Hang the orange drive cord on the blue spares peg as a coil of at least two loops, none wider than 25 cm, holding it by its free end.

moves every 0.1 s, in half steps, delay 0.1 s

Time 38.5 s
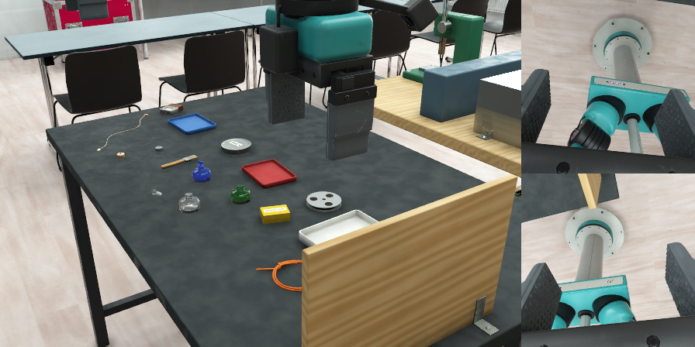C525 R510550373500600500547500412094 L434535461500600500546500411094

hold
R496508514500502500500
R494518536500504500493
R488534560500506500500
R486548576500508500496
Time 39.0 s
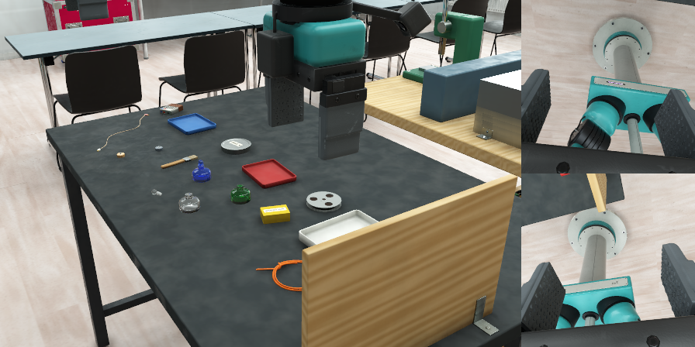C525 R509552379500600500545500411087 L434535461500600500546500411094

R485560583500510500500
R484564584500510500496
R483566582500510500500
R485568578500510500496
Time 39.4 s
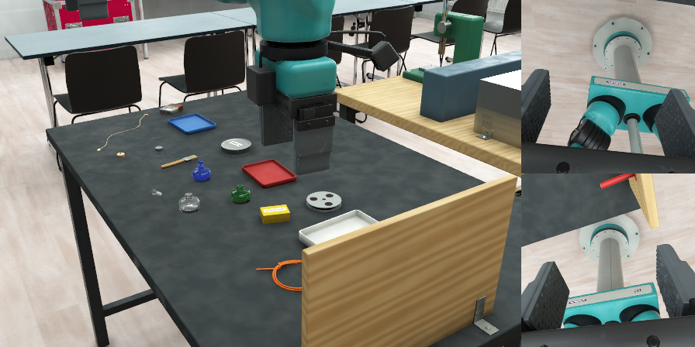C525 R505565397500600499539500408079 L434535461500600500546500411094

R486572576502508501500
R484572576503508499495
R485574574501510498500
R486576576500510500496
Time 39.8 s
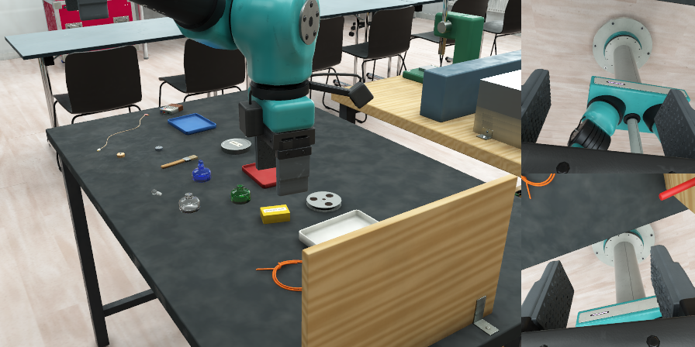C525 R502581414500600500532500405070 L434535461500600500546500411094

R487576573502510501500
R486578570502510501500
R487580568500510500500
R487582568501510498500
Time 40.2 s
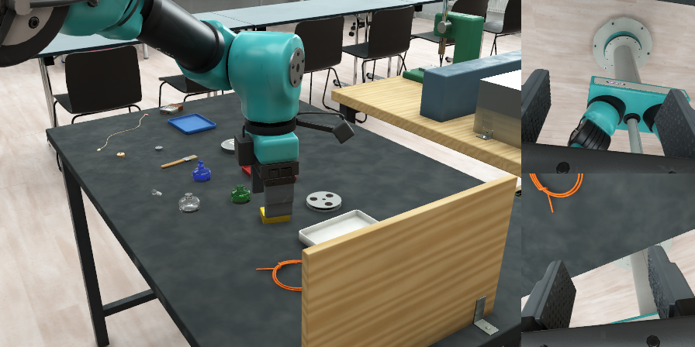C525 R499596428500600500525500403066 L434535461500600500546500411094

R488582566501510498500
R487584562500508500497
R489586558502508501500
R490590556502510501500
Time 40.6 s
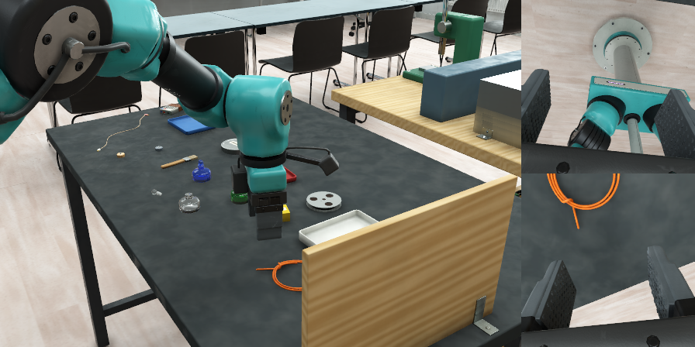C525 R497615442500600499518499402066 L434535461500600500546500411094

R491584548500510500500
R493576538501508498500
R494560526
R496546516
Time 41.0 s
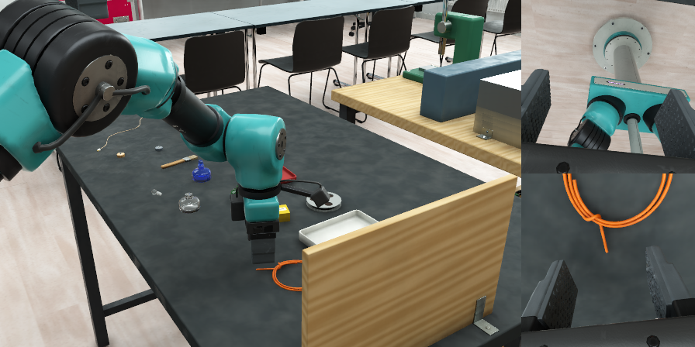C525 R494635454500600500511500401063 L434535461500600500546500411094

R499528508
hold
hold
hold
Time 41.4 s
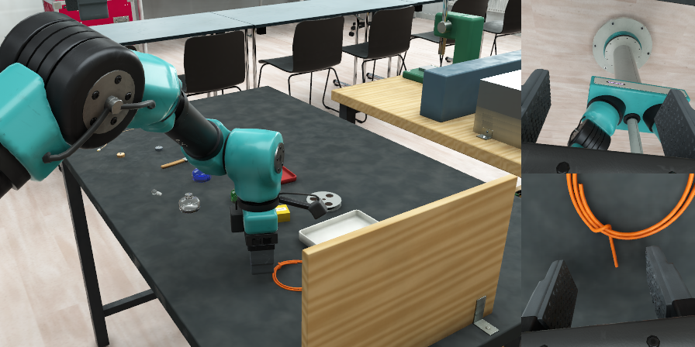C525 R494640455500600500511500401063 L434535461500600500546500411094

R500500500500500500489
R498502499
R497504497500500500482
R495506496
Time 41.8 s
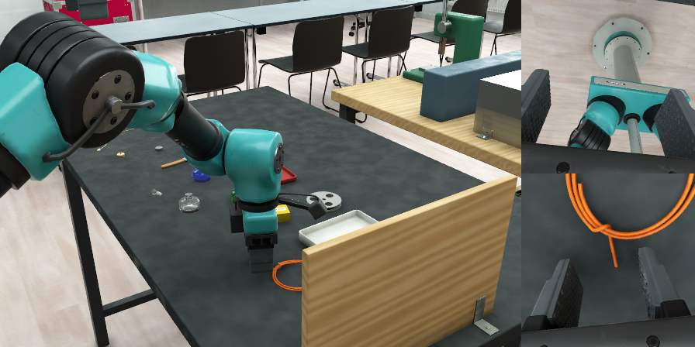C525 R494640455500600500511500401048 L434535461500600500546500411094

R495506496500498500486
R495506496
R495506496500500500486
R495506496
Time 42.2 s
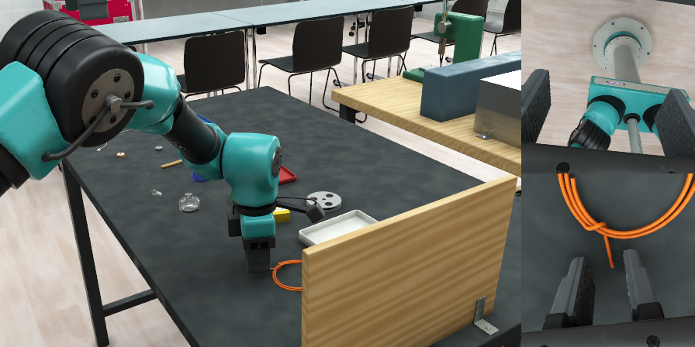C525 R493641454500600500512500401025 L434535461500600500546500411094

R495504496500498500500
R495506496
R498510499
R500512500
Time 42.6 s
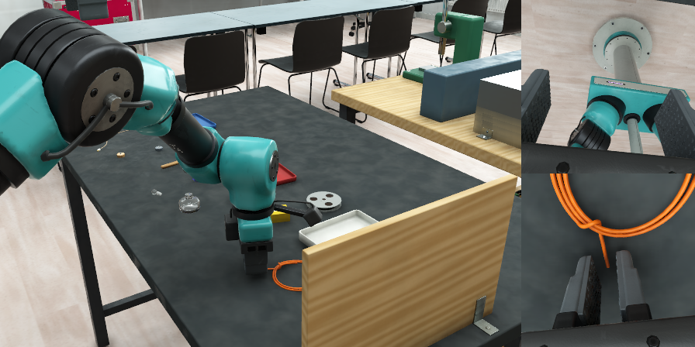C525 R492643453500600500513500401018 L434535461500600500546500411094

R500512500
R500512500
R500512500
R500500500
hold
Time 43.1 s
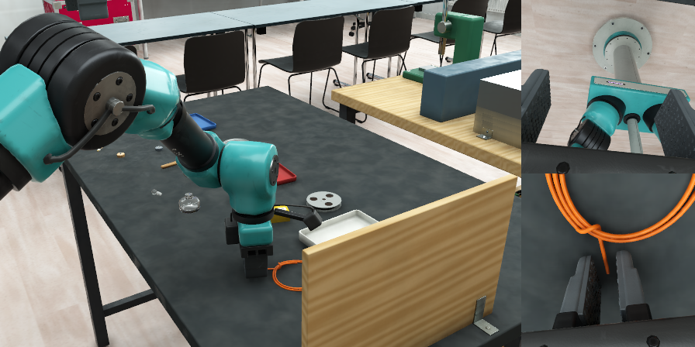C525 R492644453500600500513500401018 L434535461500600500546500411094

hold
hold
hold
hold
R500500500500500500482
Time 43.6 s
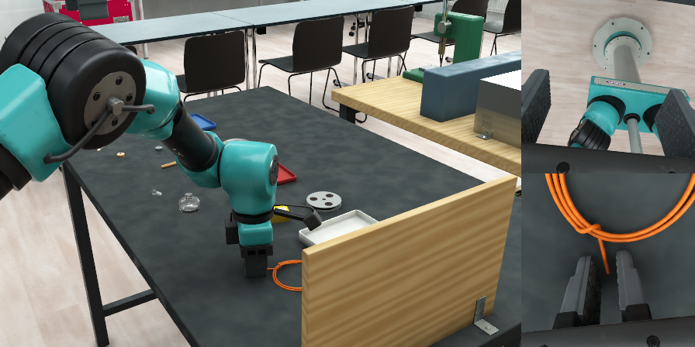C525 R492644453500600500513500401018 L434535461500600500546500411094

hold
hold
hold
hold
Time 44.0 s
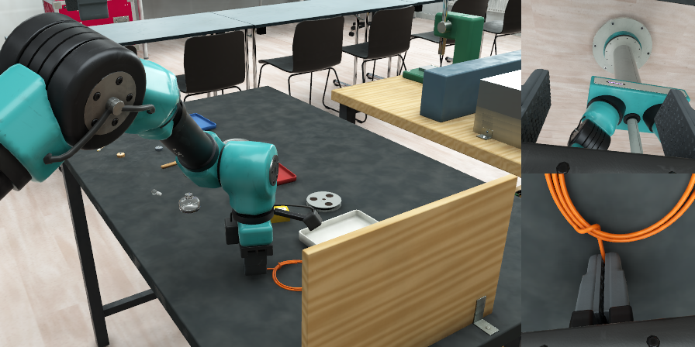C525 R492644453500600500513500401001 L434535461500600500546500411094

hold
R504476495
R509450489
R516424478500494500500
R520410472500488500500
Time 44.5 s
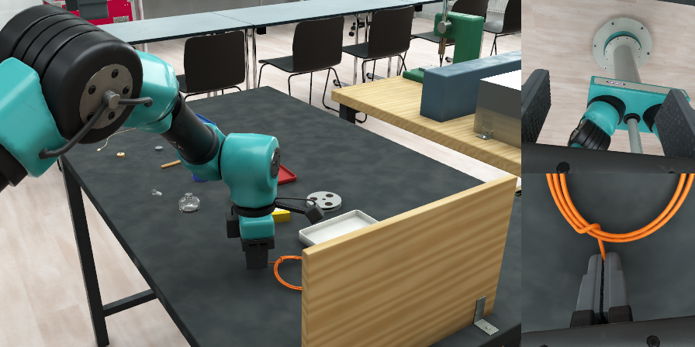C525 R493639452500600500513500401000 L434535461500600500546500411094

R526400468498486499500
R531404463496482498500
R534408455494480498500
R535414452491480496500
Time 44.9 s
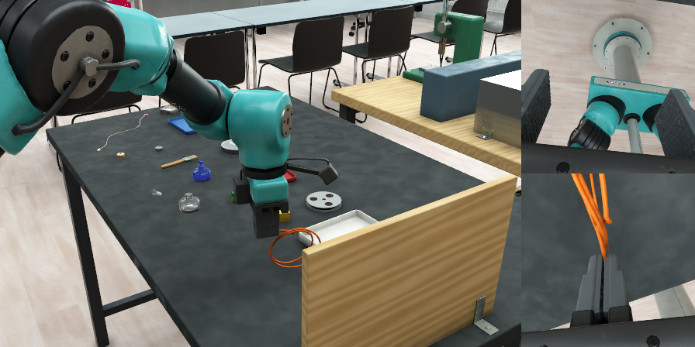C525 R498619445501600499523499403000 L434535461500600500546500411094

R541418448489478495500
R546422441489478495500
R549432434488480497500
R551440430488482497500
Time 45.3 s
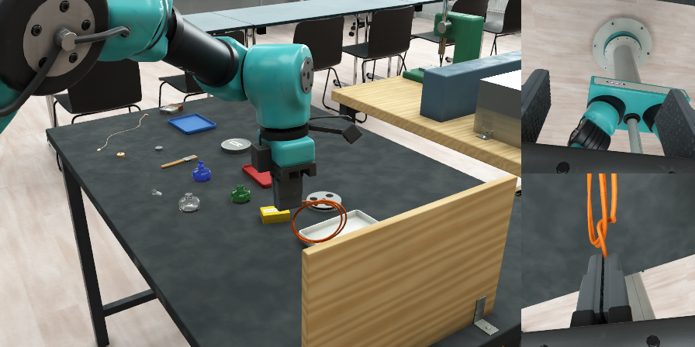C525 R507600433505600493539492408000 L434535461500600500546500411094

R547456433491486496500
R542472441493488497500
R533488453494492498500
R523494466496496498500
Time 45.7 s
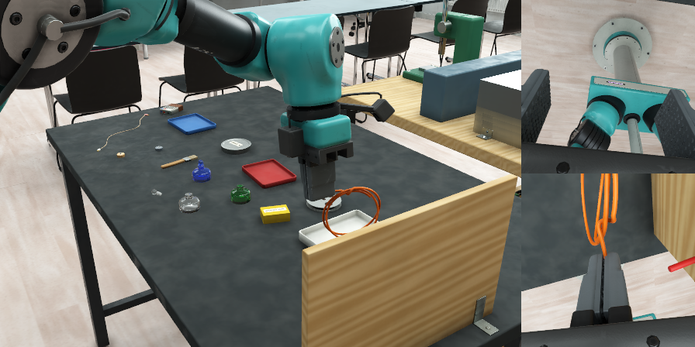C525 R517590419508599487549485414000 L434535461500600500546500411094

R511496483
R504500495
hold
hold
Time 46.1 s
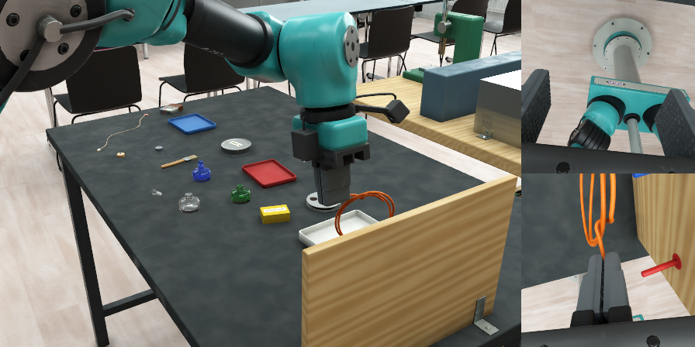C525 R520589414509599485550483415000 L434535461500600500546500411094

hold
hold
R500500500
hold
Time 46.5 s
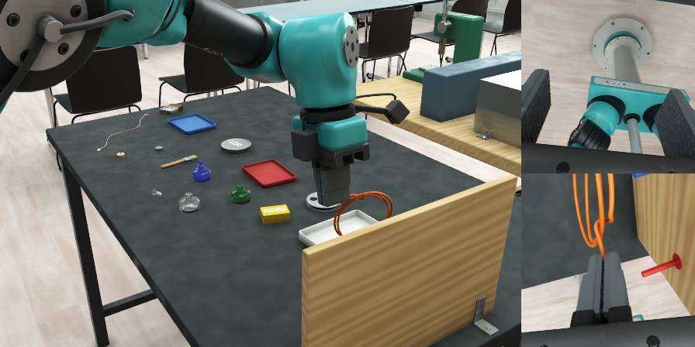C525 R520589414509599485550483415000 L434535461500600500546500411094

hold
hold
hold
hold
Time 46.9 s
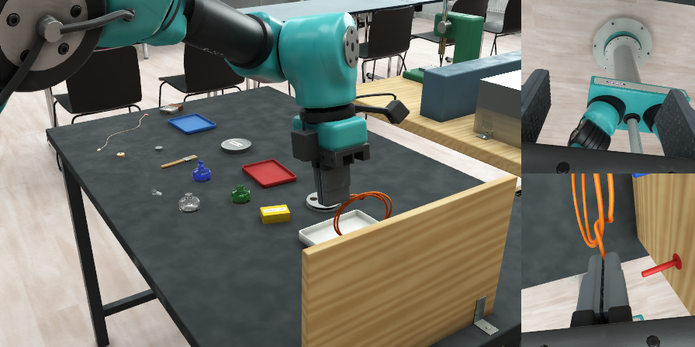C525 R520589414509599485550483415000 L434535461500600500546500411094

hold
R511500489494500498500
R523500477490500494500
R529500467484500491500
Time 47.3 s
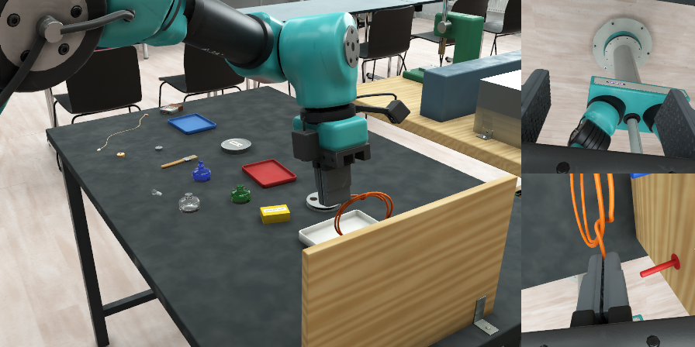C525 R521589413510598484550481416000 L434535461500600500546500411094

R529502460483500489500
R529514462483500489500
R523524466482500490500
R513532479484500491500
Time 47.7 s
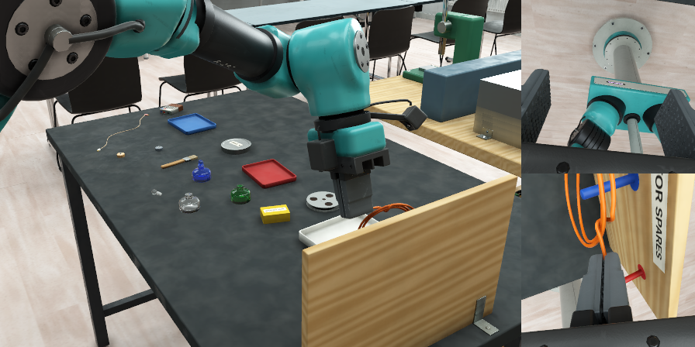C525 R528590406517595472548468419000 L434535461500600500546500411094

R506532492488500493500
R501528498
R500522500
R500510500
